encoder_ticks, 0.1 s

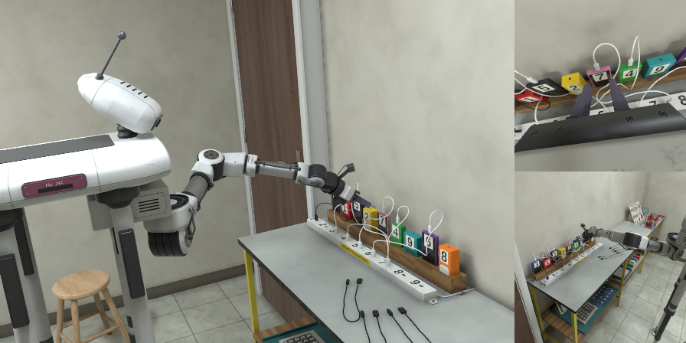R joints -58 110 106 87 -73 -31 -48, 963 158 201, 80 -1 -60, -1 -100 -1, 32. Torso joints 611. Base. Camera 29 -1390 822, 32 91 -26, 93 -35 -10
1387,3304,3253,3043,1213,1697,1500,32,611,0,0,2048

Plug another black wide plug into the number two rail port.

1405,3294,3187,2995,978,1518,1746,32,612,0,0,2048
